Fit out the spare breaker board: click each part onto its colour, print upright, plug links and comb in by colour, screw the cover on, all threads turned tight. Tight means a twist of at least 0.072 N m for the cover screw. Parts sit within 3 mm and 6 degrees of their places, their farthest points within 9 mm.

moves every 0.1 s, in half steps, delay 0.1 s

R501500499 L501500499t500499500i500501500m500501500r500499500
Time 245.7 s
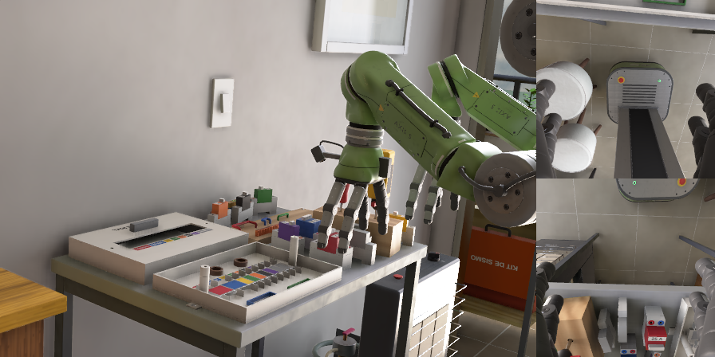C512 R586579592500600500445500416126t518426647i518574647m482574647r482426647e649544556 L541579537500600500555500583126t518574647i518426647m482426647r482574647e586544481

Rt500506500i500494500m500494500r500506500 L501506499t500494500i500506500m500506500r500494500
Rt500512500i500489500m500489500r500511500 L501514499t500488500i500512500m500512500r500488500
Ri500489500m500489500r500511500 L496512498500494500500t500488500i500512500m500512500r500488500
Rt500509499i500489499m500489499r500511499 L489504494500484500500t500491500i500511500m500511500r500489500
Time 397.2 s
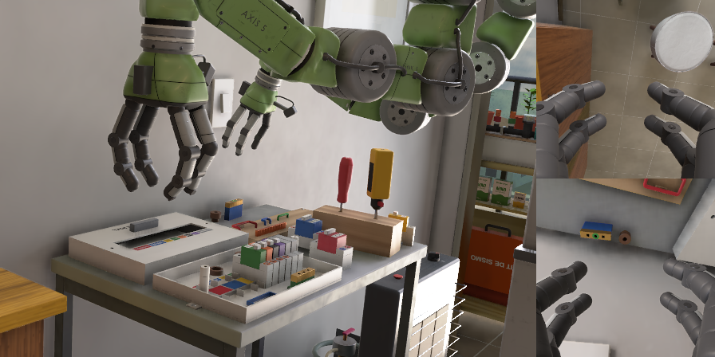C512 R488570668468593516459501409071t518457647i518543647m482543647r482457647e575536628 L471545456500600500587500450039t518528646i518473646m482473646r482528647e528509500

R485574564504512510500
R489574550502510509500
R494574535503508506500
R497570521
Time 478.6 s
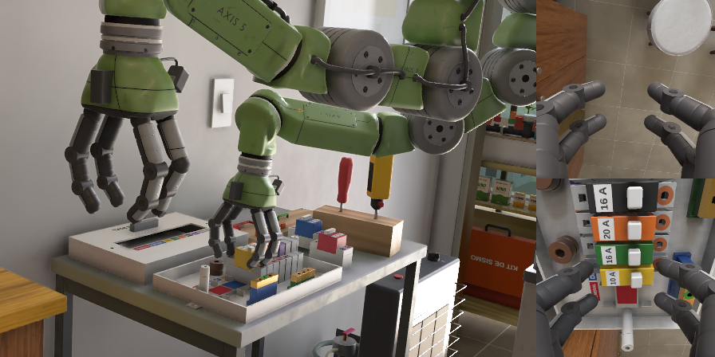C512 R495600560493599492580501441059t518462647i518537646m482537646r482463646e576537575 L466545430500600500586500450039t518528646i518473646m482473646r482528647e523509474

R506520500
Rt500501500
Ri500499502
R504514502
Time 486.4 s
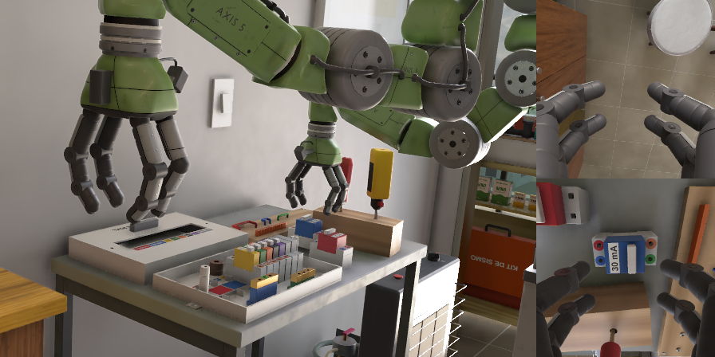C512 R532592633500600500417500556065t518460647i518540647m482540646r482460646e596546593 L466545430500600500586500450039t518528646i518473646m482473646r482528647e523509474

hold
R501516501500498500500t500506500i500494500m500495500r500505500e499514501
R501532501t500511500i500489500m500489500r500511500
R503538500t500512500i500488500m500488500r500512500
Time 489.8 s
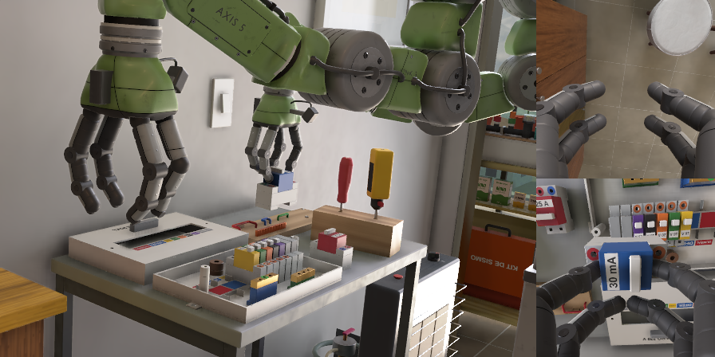C512 R504565584498600502448501415039t518473646i518529646m482508641r482492641e577527580 L466545430500600500586500450039t518528646i518473646m482473646r482528647e523509474

R466476420500430503500
R467482424499430501500
R470490430499428501500
R474496438499430501500
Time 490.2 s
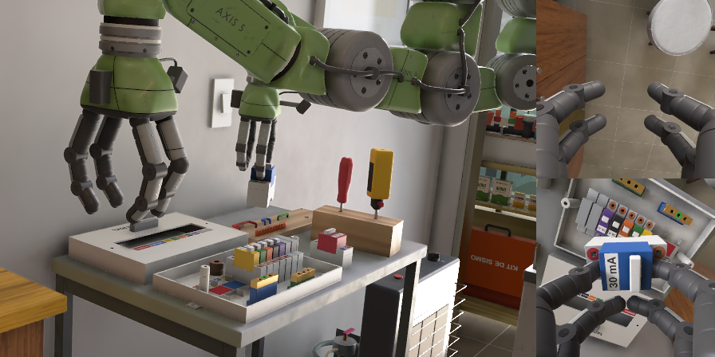C512 R495561567497600501498501400039t518473646i518529646m482508641r482492641e570522574 L466545430500600500586500450039t518528646i518473646m482473646r482528647e523509474

R480506448499430501500
R484516458499430499500
R490532471500432497500
R496544477501434499500
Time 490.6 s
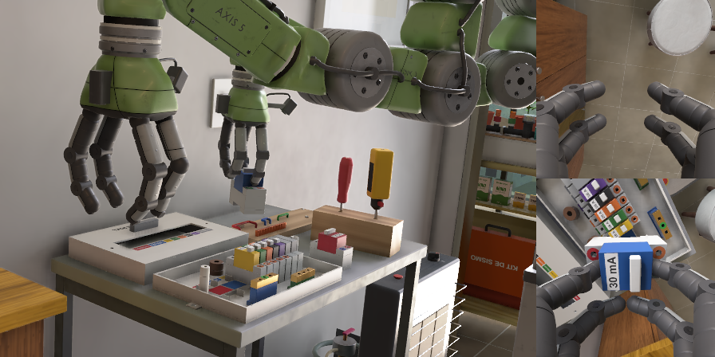C512 R490564556498600499548500412039t518473646i518529646m482508641r482492641e566520570 L466545430500600500586500450039t518528646i518473646m482473646r482528647e523509474

R498560483501442499500
R501570489500454500500
R502572493500470500500
R503570497500486500500
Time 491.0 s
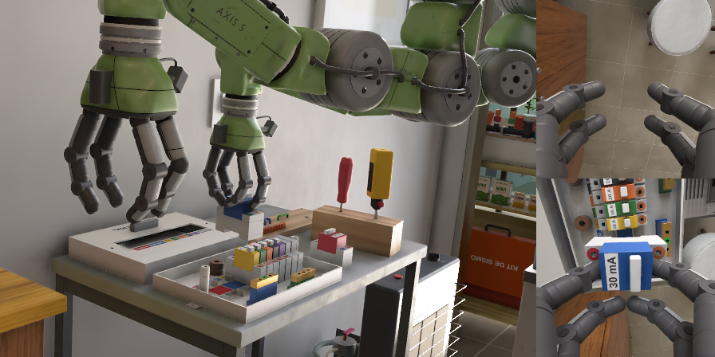C512 R490577553500600500578500438039t518473646i518529646m482508641r482492641e565524569 L466545430500600500586500450039t518528646i518473646m482473646r482528647e523509474

R503564500
R503558500500500503500
R504548502
R506536500
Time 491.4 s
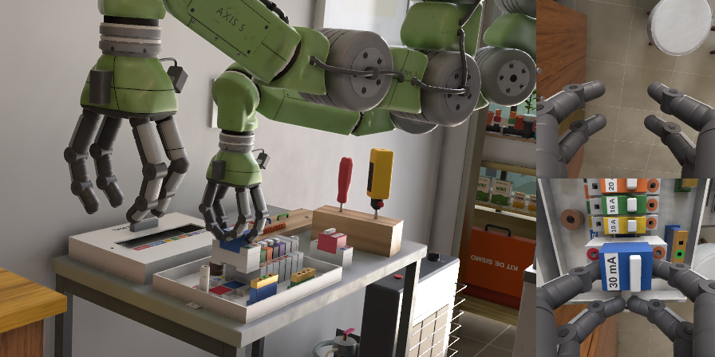C512 R489591553500600500581500441039t518473646i518529646m482508641r482492641e566529569 L466545430500600500586500450039t518528646i518473646m482473646r482528647e523509474

R504518502
R503504500
Re493474498
Re493476498
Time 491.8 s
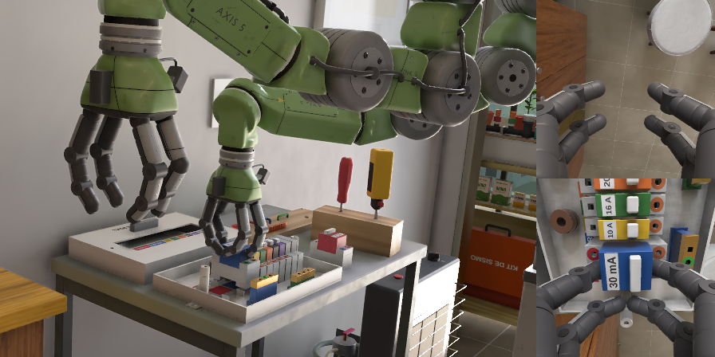C512 R490595553499600500581500441039t518473646i518529646m482508641r482492641e566529569 L466545430500600500586500450039t518528646i518473646m482473646r482528647e523509474

Re493478498
hold
Re493480498
Re493480498
Re493480498
Re493480498
hold
R504500504
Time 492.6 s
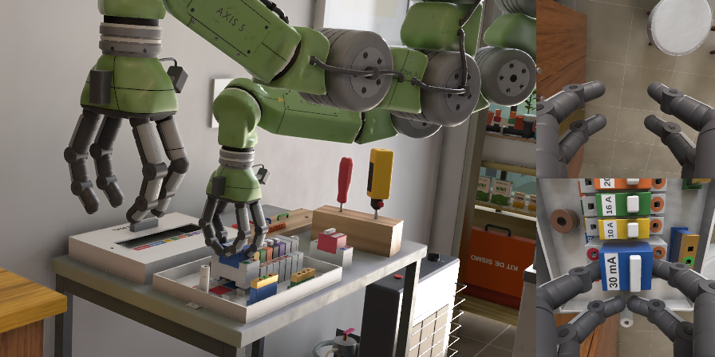C512 R489595553499600500581501441039t518473646i518529646m482508641r482492641e566529569 L466545430500600500586500450039t518528646i518473646m482473646r482528647e523509474

R507500507
R507500505
R504500502
R503502500
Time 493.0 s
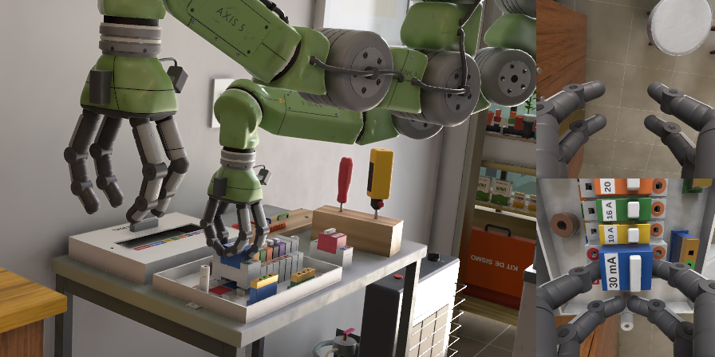C512 R490596554499600500581501441039t518473646i518529646m482508641r482492641e567530570 L466545430500600500586500450039t518528646i518473646m482473646r482528647e523509474

R503502500
R503504500
R503504500
R503506500
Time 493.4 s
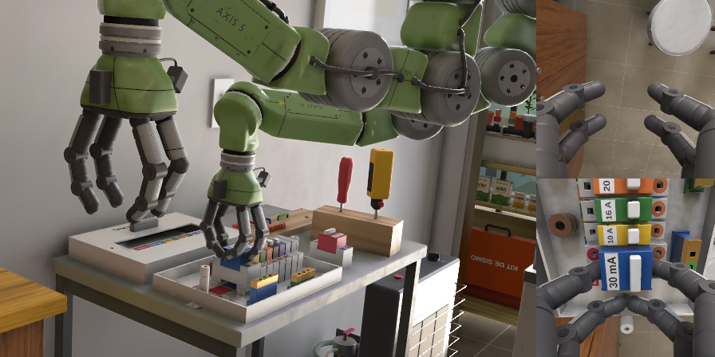C512 R490597554499600500580500441039t518473646i518529646m482508641r482492641e567530570 L466545430500600500586500450039t518528646i518473646m482473646r482528647e523509474

R501506501
R504504502
hold
hold
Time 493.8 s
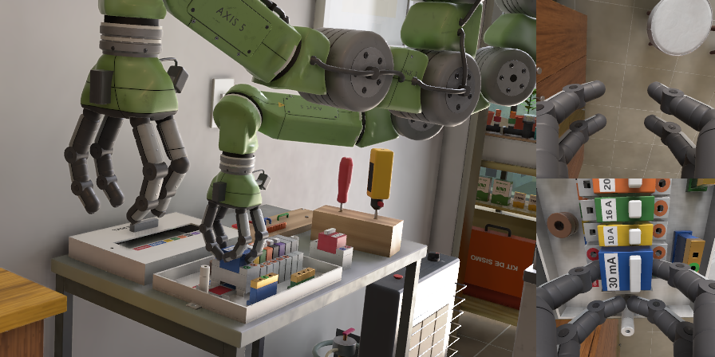C512 R490598554499600500581501441039t518473647i518529646m482508641r482492641e566530570 L466545430500600500586500450039t518528646i518473646m482473646r482528647e523509474

hold
R503508500t500522492i500467488m500491496r500509496
R503514500t500528489i500460483m500484492r500516492
R506516500t500528488i500459482m500484491r500516491
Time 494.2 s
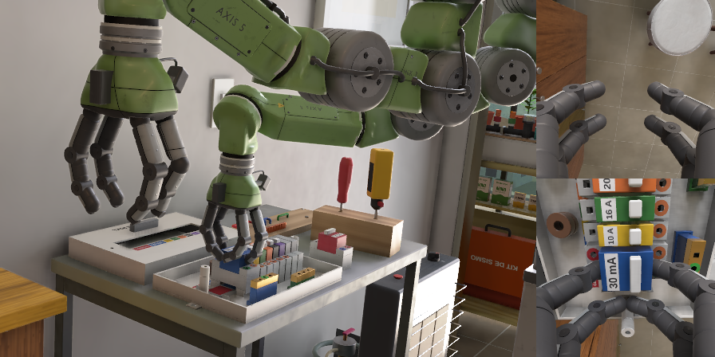C512 R490598553499600500580501441039t518474646i518529646m482506640r482494640e566530570 L466545430500600500586500450039t518528646i518473646m482473646r482528647e523509474

R507520502t500530488i500457481m500483491r500517491
R508526503r500516491
R510530505
R511532503
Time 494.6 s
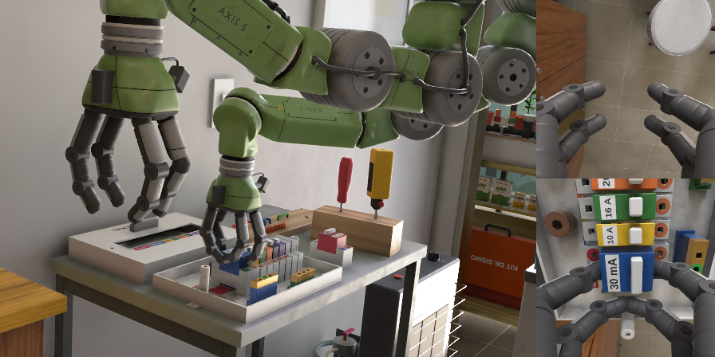C512 R490599553498600500580501441038t518475646i518529646m482505640r482495640e566530569 L466545429500600500586500450039t518528646i518473646m482473646r482528647e523509474

R512536505
hold
R511530503
hold
hold
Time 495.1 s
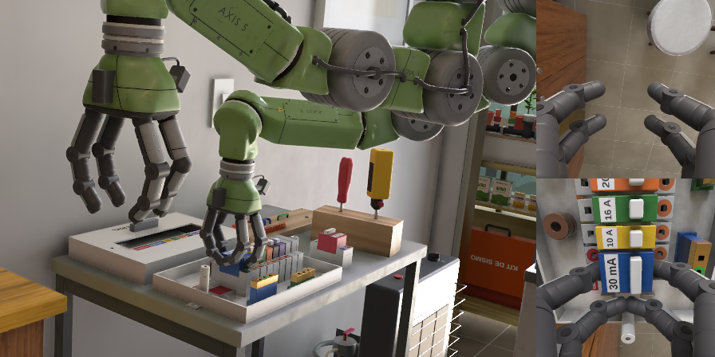C512 R490600554498600501580502441038t518474646i518528645m482505640r482495640e566531569 L466545429500600500586500450039t518528646i518473646m482473646r482528647e523509474

R510520502t500516495i500477494m500492496r500508496
R507508502t500501500i500499500m500499500r500501500
R504502502t500499500i500501500m500501500r500499500
R504496502t500499500i500501500m500501500r500499500
Rt500499500i500501500m500502500r500498500
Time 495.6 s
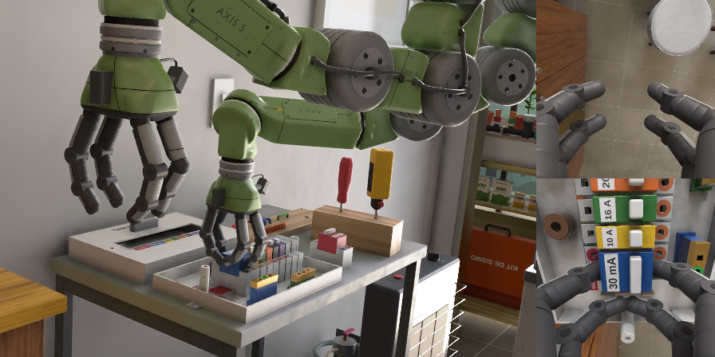C512 R490600554500600500581500441042t518472646i518531646m482507641r482493641e566531569 L466545430500600500587500450039t518528646i518473646m482473646r482528647e523509474

Rt500498500i500501500m500502500r500498500
R503496500t500491500i500508500m500516503r500484503
Rt500487500i500511501m500524505r500476505
R503498500t500490500i500508501m500524505r500476505
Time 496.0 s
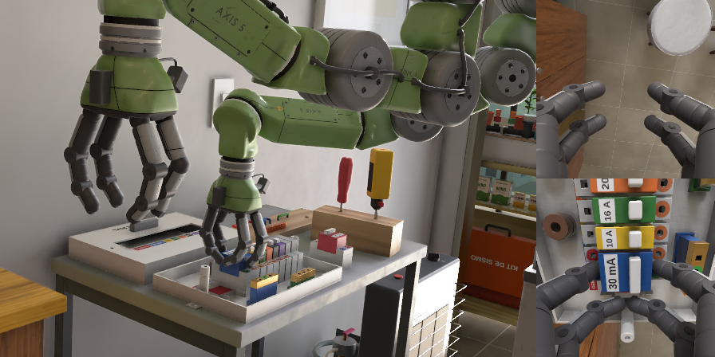C512 R490599554499600500581501441051t518467646i518534646m482514642r482486642e566531570 L466545430500600500587500450039t518528646i518473646m482473646r482528647e523509474

R504500499t500498500i500502500m500517503r500483503
Rt500503500i500498500r500491501
Ri500497500m500505501
Rr500497500
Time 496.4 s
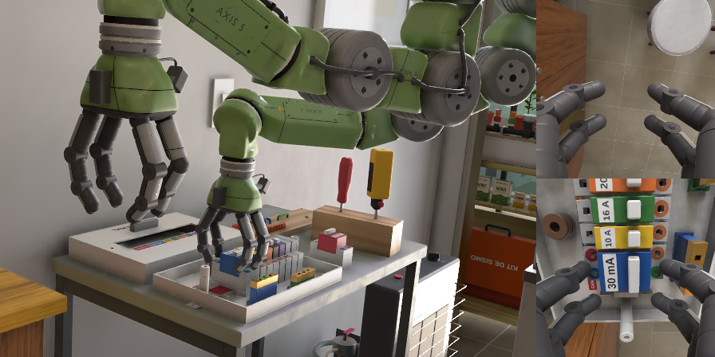C512 R490600553499600500581501441061t518462646i518539647m482535646r482465646e566531570 L466545430500600500586500450039t518528646i518473646m482473646r482528647e523509474

hold
R503496500
R503480500
R505466503500504500500
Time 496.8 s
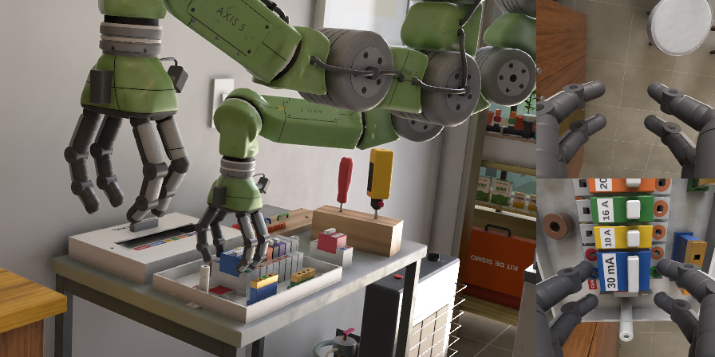C512 R490598553499600500580501441058t518463646i518537647m482537647r482463646e567530570 L466545430500600500586500450039t518528646i518473646m482473646r482528647e523509474

R515462514500522500500
R525466526500542500500
R532474533501556499500
R533484537501562499500
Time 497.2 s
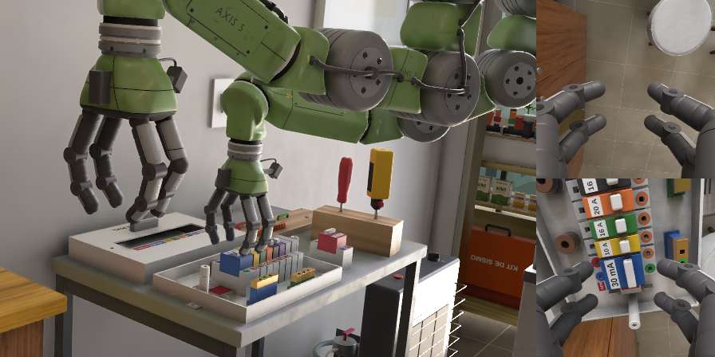C512 R494591558499600500562501421058t518463646i518537647m482537647r482463646e571532572 L466545430500600500586500450039t518528646i518473646m482473646r482528647e523509474

R535490539501566499500
R536494540500568497500
R537494542500570497500
R541496543500572497500
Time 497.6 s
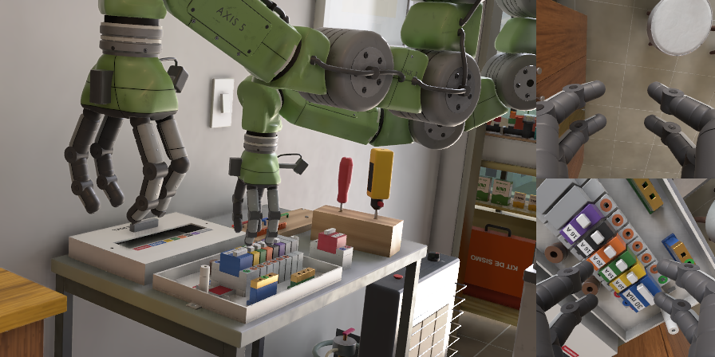C512 R501589567500600501516501401058t518463646i518537647m482537647r482463646e578535575 L466545430500600500586500450039t518528646i518473646m482473646r482528647e523509474

R541496543501574499500
R543498545501574499500
R544498544500574497500
R544498544499574499500
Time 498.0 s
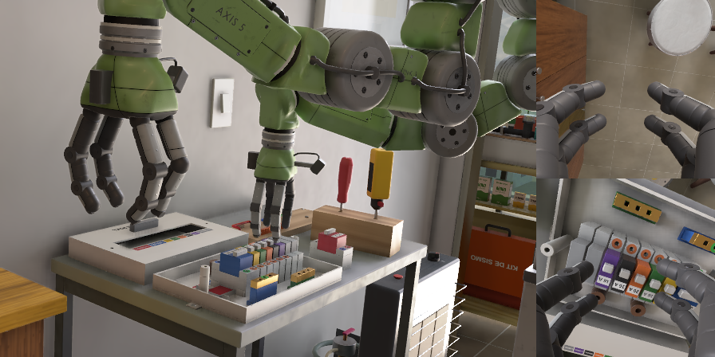C512 R510589576501600500462501408058t518463646i518537647m482537647r482463646e586539579 L466545430500600500586500450039t518528646i518473646m482473646r482528647e523509474

R543498545500574500500
R546500545501572499500
R547500544501572499500
R547498544500574500500
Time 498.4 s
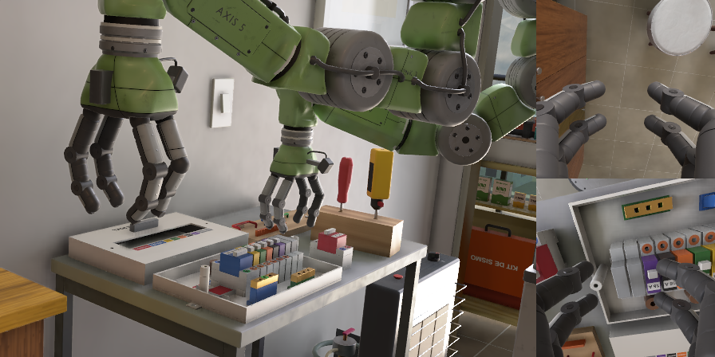C512 R519589585501600499419501441058t518463646i518537647m482537647r482463646e594542581 L466545430500600500586500450039t518528646i518473646m482473646r482528647e523509474

R547498547500574500500
R550500547500574500500
R551502545501574499500e540506502
R551502545501572499500e537506499
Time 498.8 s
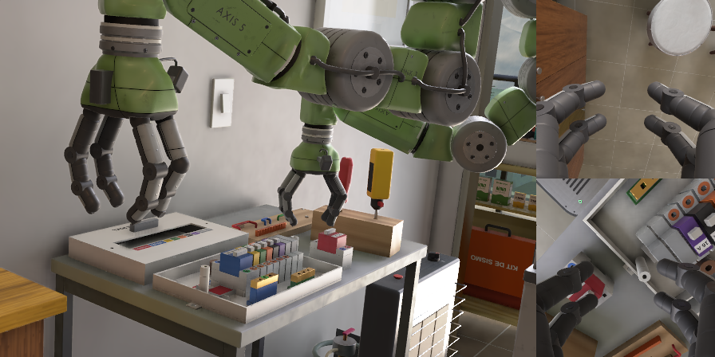C512 R529589595500600499400500492058t518463646i518537647m482537647r482463646e603545582 L466545430500600500586500450039t518528646i518473646m482473646r482528647e523509474

R548500545503570500500e534506499
R546504542501568499500
R543504539501562499500
R539506535501556499500
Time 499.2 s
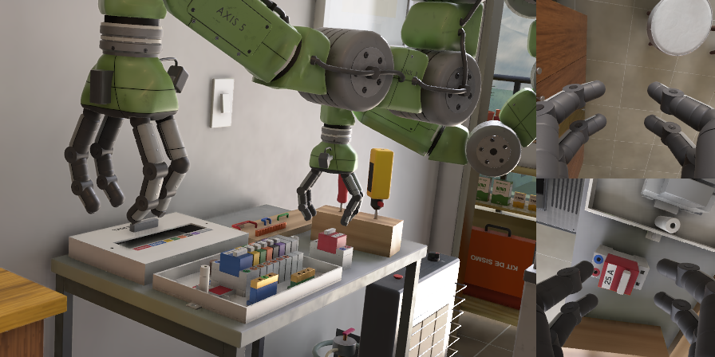C512 R539589604500600499409500541058t518463646i518537647m482537647r482463646e610547582 L466545430500600500586500450039t518528646i518473646m482473646r482528647e523509474

R530510524503540500500
R519512515503524500500
R509510508500512500500
R505504503
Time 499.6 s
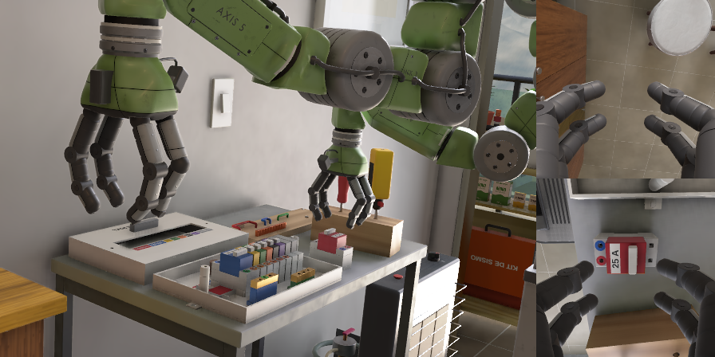C512 R543591608500600500420500560058t518463646i518537647m482537647r482463646e612548581 L466545430500600500586500450039t518528646i518473646m482473646r482528647e523509474

hold
hold
hold
R500510500
R500522500
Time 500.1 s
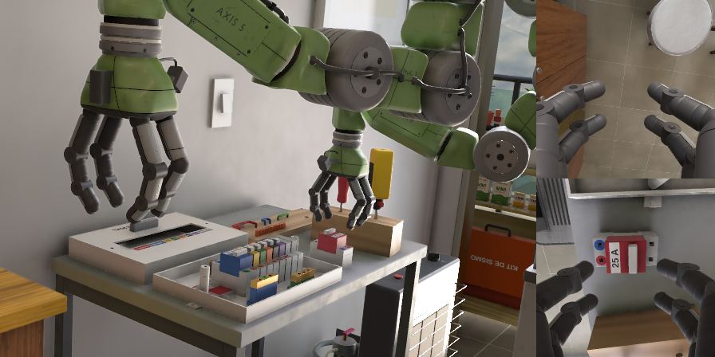C512 R543592608500600500420500560058t518463646i518537647m482537647r482463646e613549581 L466545430500600500586500450039t518528646i518473646m482473646r482528647e523509474

R503530500
R503532500
R503530500
R503524500
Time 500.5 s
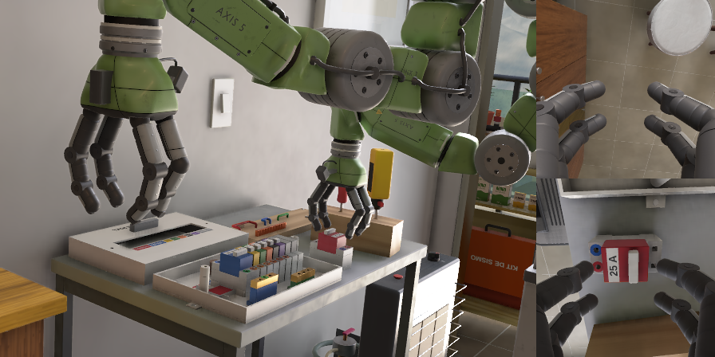C512 R543598608500600500420500560058t518463646i518537647m482537647r482463646e613550581 L466545430500600500586500450039t518528646i518473646m482473646r482528647e523509474

R503514500
hold
hold
hold
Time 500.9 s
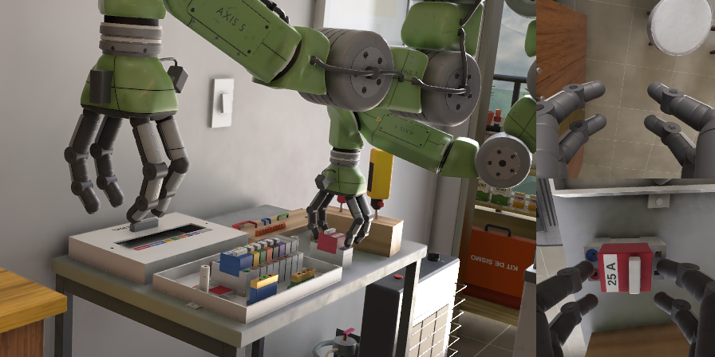C512 R543601608500600500420500560058t518463646i518537647m482537647r482463646e614551581 L466545430500600500586500450039t518528646i518473646m482473646r482528647e523509474

Rt500511501i500487500
hold
Rt500509500i500489500
Rt500504499i500493499
Rt500506498i500490498
Rt500508497i500486497
Rt500510497i500483496
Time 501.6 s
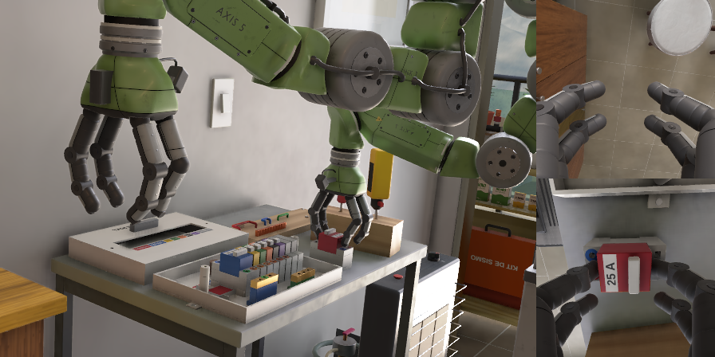C512 R543601608500600500420500560040t518471647i518527647m482537647r482463646e614551581 L466545430500600500586500450039t518528646i518473646m482473646r482528647e523509474

Rt500512497i500482495
Rt501515497i500482495
Rt501517496i500482495
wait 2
R501482499500498500500
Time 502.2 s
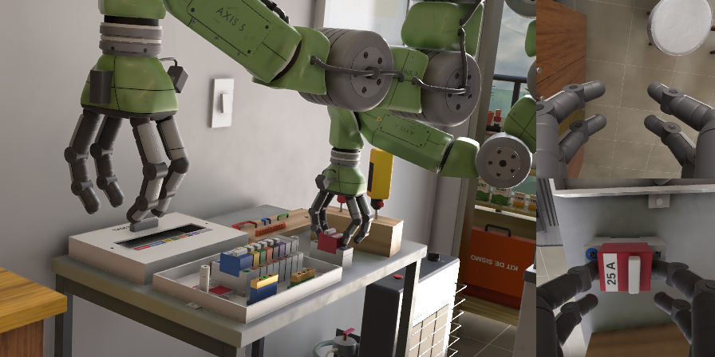C512 R543601608500600500420500560039t519473647i518528647m482537647r482463646e614551581 L466545430500600500586500450039t518528646i518473646m482473646r482528647e523509474

R500464497500494500500
R499448484501480499500
R499442469501464499500
R495448456500448500500
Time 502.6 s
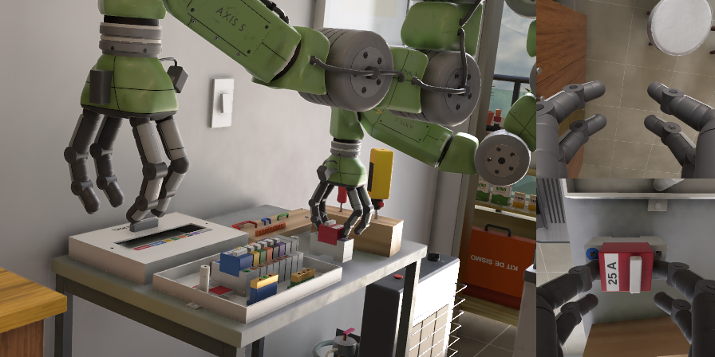C512 R542593606501600501414500551039t519473647i518529648m482537647r482463646e613548581 L466545430500600500586500450039t518528646i518473646m482473646r482528647e523509474

R493458447500438500500
R488468441500434497500
R479474441500432497500
R468478437500430500500
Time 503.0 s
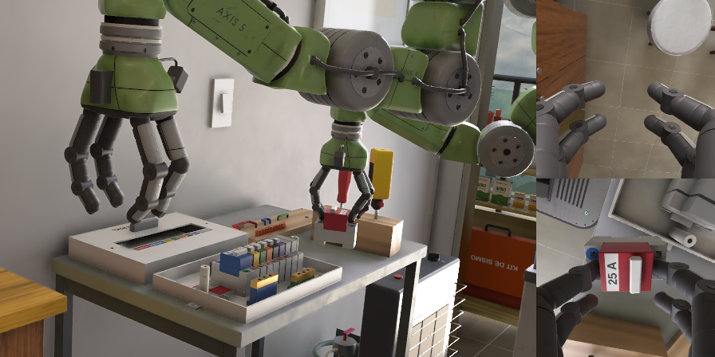C512 R540585594501600502400501508039t519473647i518529648m482537647r482463646e611544581 L466545430500600500586500450039t518528646i518473646m482473646r482528647e523509474

R461482435500430500500
R451484433500430500500
R442486431500430500500e444478491
R432488430500430500500
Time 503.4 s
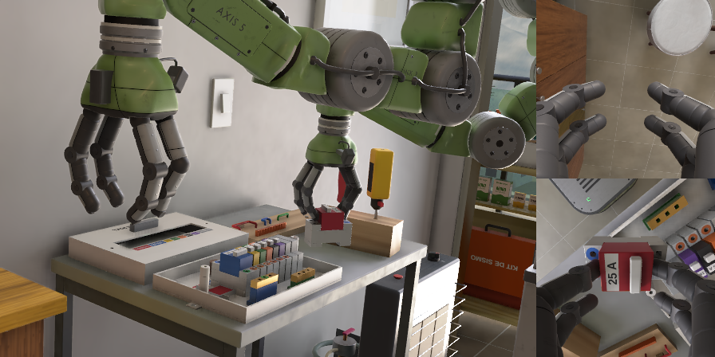C512 R530581580501600503410502457039t519473647i518529648m482537647r482463646e602540579 L466545430500600500586500450039t518528646i518473646m482473646r482528647e523509474

R428490428500430500500
R426492429499430501500
R425492431499430501500
R429490435499432501500
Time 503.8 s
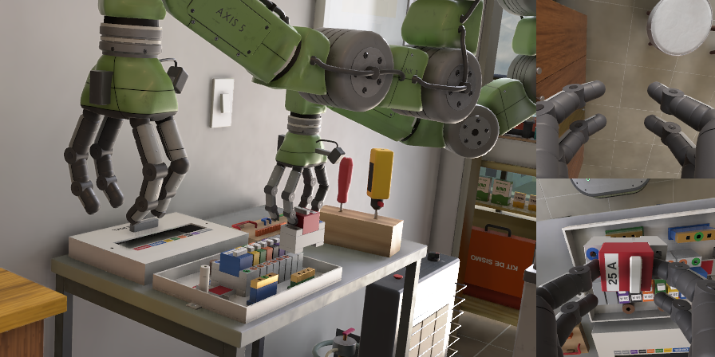C512 R514580565500600504443503418039t519473647i518529648m482537647r482463646e586535574 L466545430500600500586500450039t518528646i518473646m482473646r482528647e523509474

R433488439499432501500
R439484450499430501500
R444482459499430501500
R451480466497430503500
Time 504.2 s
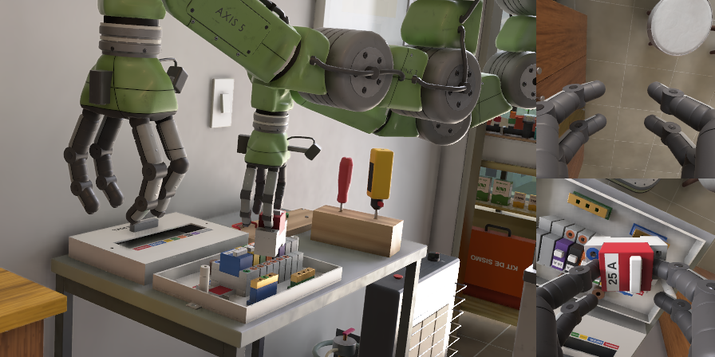C512 R499578552498600503492503400039t519473647i518529648m482537647r482463646e573529569 L466545430500600500586500450039t518528646i518473646m482473646r482528647e523509474

R458480473497430500500
R463478482497430500500
R467478490499432499500
R471484491499436499500
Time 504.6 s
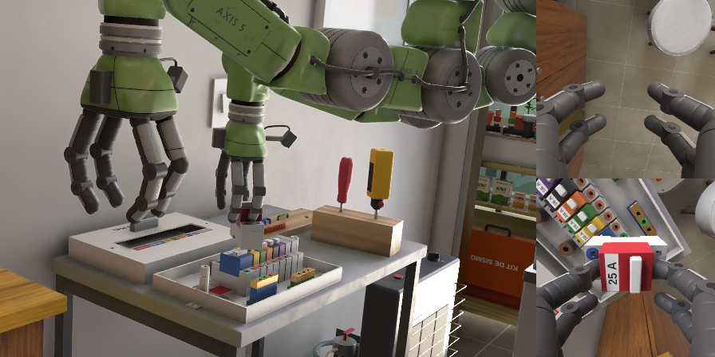C512 R490574547498600501542502409039t519473647i518529648m482537647r482463646e564522566 L466545430500600500586500450039t518528646i518473646m482473646r482528647e523509474

R475494493499438499500
R480520496499446499500
R485540498500458500500
R493554498500476500500
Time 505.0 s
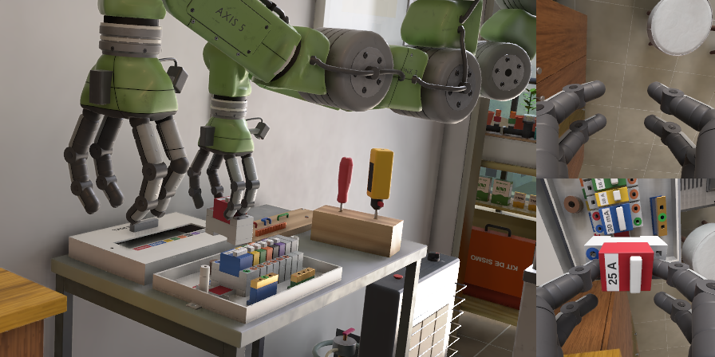C512 R484576545500600500576500435039t519473647i518529648m482537647r482463646e559519565 L466545430500600500586500450039t518528646i518473646m482473646r482528647e523509474

R499558499
R503562500
R504558502
R504546502
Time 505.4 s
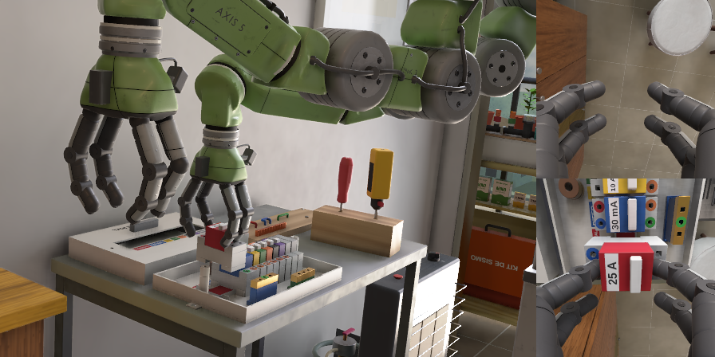C512 R483589545500600500581500441039t519473647i518529648m482537647r482463646e558522565 L466545430500600500586500450039t518528646i518473646m482473646r482528647e523509474

R504532502
R503516500
R506506500
hold
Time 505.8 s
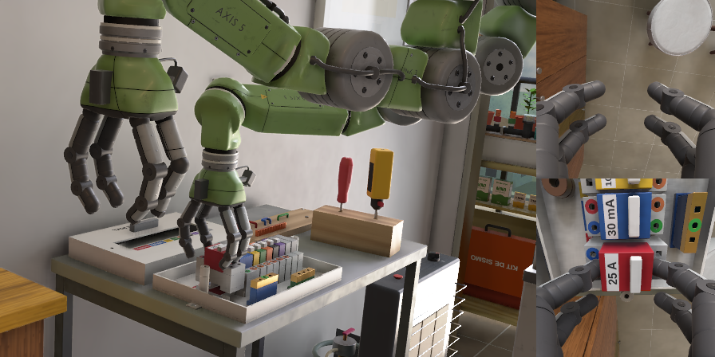C512 R483595545500600500580500441039t519473647i518529648m482537647r482463646e558524565 L466545430500600500586500450039t518528646i518473646m482473646r482528647e523509474

R504498502
hold
hold
hold
R505498503499496501500
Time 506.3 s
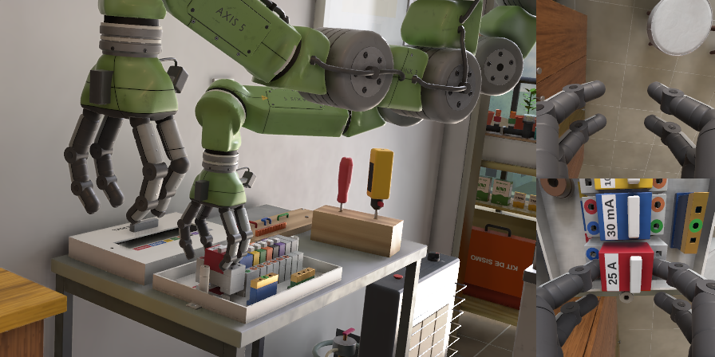C512 R483596545500600500580500441039t519473647i518529648m482537647r482463646e558524565 L466545430500600500586500450039t518528646i518473646m482473646r482528647e523509474

R508500506496494501500
R508500506
R505500503
R503500500
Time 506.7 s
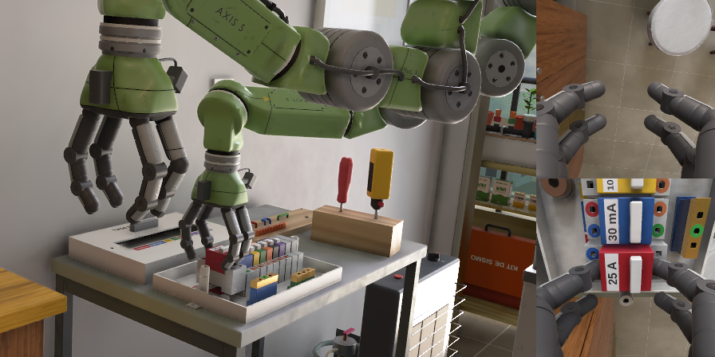C512 R484596546499600498582499443039t519473647i518529648m482537647r482463646e559525566 L466545430500600500586500450039t518528646i518473646m482473646r482528647e523509474

R501502499
R503504500
R504506499
R504506502
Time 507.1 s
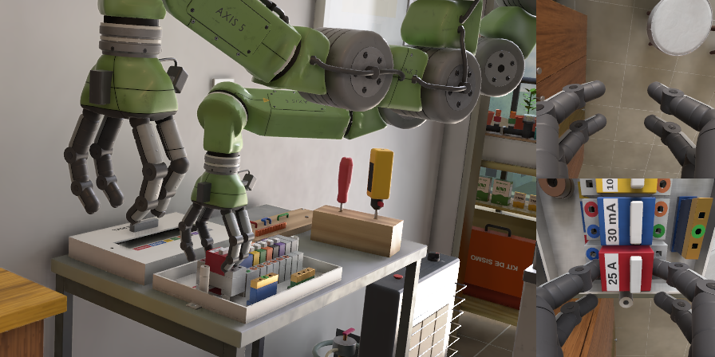C512 R484597546500600498582499443039t519473647i518529648m482537647r482463646e559525566 L466545430500600500586500450039t518528646i518473646m482473646r482528647e523509474

R504504502
R504504502
hold
hold
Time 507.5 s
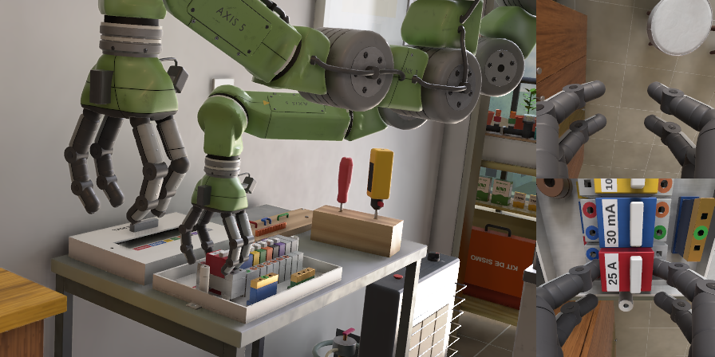C512 R484598546499600498582499443039t519473647i518529648m482537647r482463646e559525566 L466545430500600500586500450039t518528646i518473646m482473646r482528647e523509474

R503506500
R503512500
R504516502
R507520502t498500500i500492498
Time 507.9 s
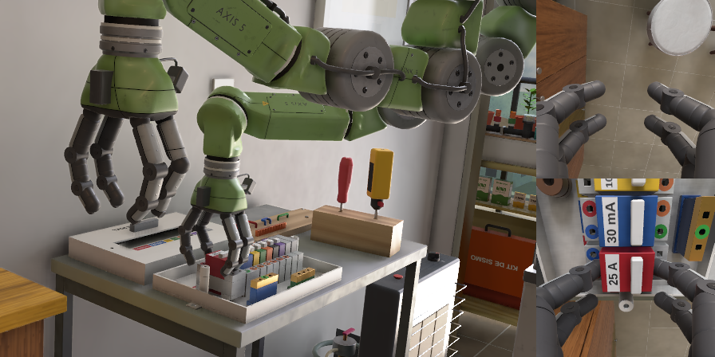C512 R484599545499600498582499443039t519474647i518530647m482537647r482463646e558525565 L466545430500600500586500450039t518528646i518473646m482473646r482528647e523509474

R508526503t497499500i500487497
R511530503t497498501i500482496
R510532505
R510536505499498499500t498503501i500485498
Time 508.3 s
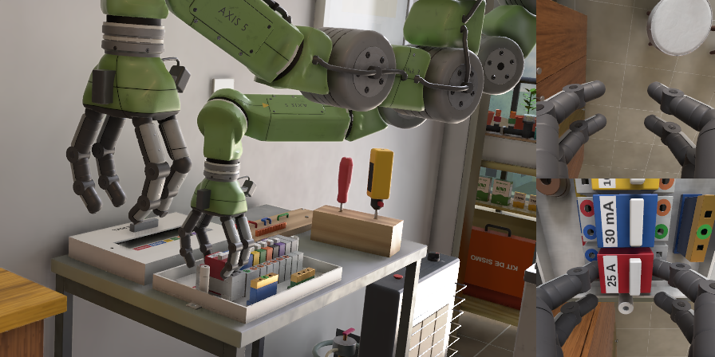C512 R484600545499600499581500442041t518471647i518527646m482537647r482463646e558525565 L466545430500600500586500450039t518528646i518473646m482473646r482528647e523509474

Rt499507500i500487499
hold
hold
hold
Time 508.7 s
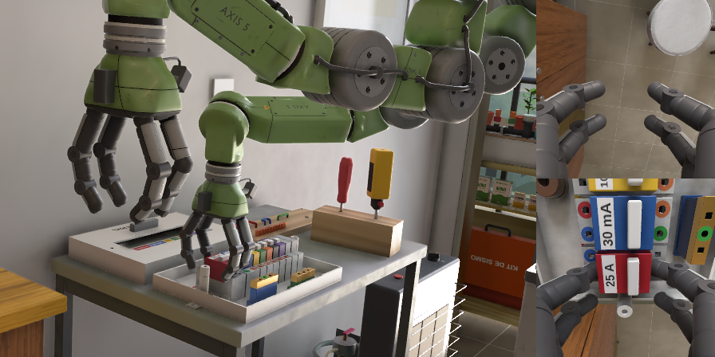C512 R484600545499600500581501442040t517471647i518527646m482537647r482463646e558525565 L467545429500600500586500450039t518528646i518473646m482473646r482528647e523509474

R505520503
R503508503
R503502503
R500496503t502504499i500496500
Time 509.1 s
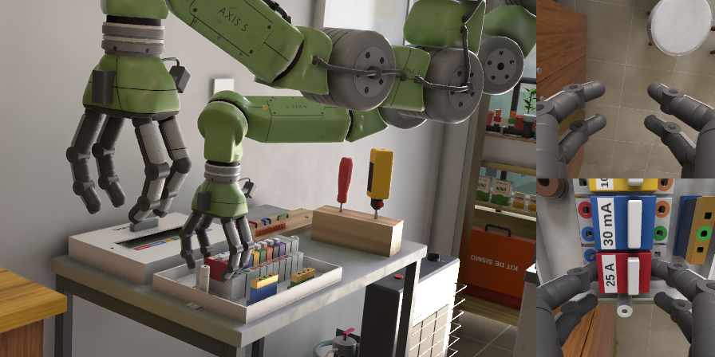C512 R484600545500600499582500442040t517471648i518527647m482537647r482463646e558525565 L466545430500600500586500450039t518528646i518473646m482473646r482528647e523509474

R501496501t503506498i500494499
Rt503508496i500490497
Rt502510496i500487496
Rt501511495i500485495
